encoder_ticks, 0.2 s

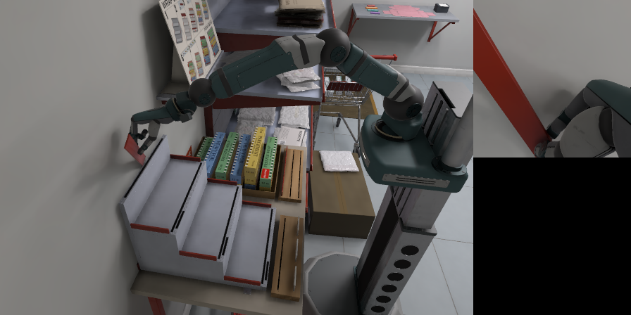R joints -22 49 62 8 27, 806 340 1317, 31 42 -85, 94 -1 33, 0, tips 15 37 125, 17 52 126, 6 44 68. Torso joints 865. Base. Camera 406 985 1845, 15 -77 -62, -98 -18 -1
1793,2607,2751,2136,2359,0,15,37,125,17,52,126,6,44,68,865,0,0,2048

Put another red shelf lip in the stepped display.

1792,2600,2758,2137,2359,0,16,42,123,17,49,125,6,44,69,866,0,0,2048
